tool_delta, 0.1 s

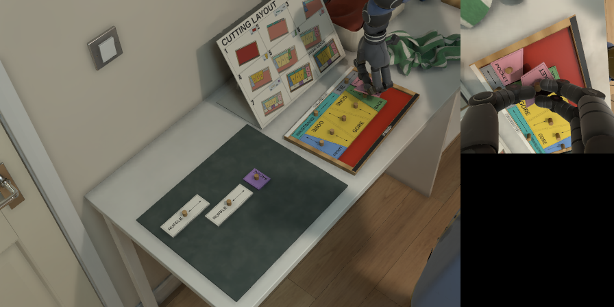R 302 1254 1307, 1 100 -3, 41 -3 -91, 2, tips 0 -14 159, 15 13 161, -15 7 158. Camera 1313, -7 76 65, 100 9 0

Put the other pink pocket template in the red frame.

R533498505499501514498t500506497i500493497m500500500
